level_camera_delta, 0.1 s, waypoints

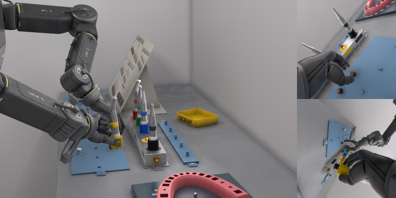R -99 406 1172, 80 50 32, -37 -1 93, 26, tips 13 20 104, 20 58 106, 5 58 105, -8 36 47, -19 35 42. L -134 469 1407, 0 100 0, -100 0 6, 27, tips 12 -20 105, 18 -59 105, 3 -60 105, -11 -60 102, -23 -62 92. Base. Camera 514, -1 25 97, 100 3 0

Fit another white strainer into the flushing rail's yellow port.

R500500500499498500486t502522493i498488496m500490496r500500500l500500500 L470480490500499500500t500501500i500500500m500500500r500501500l500501500 B501500500
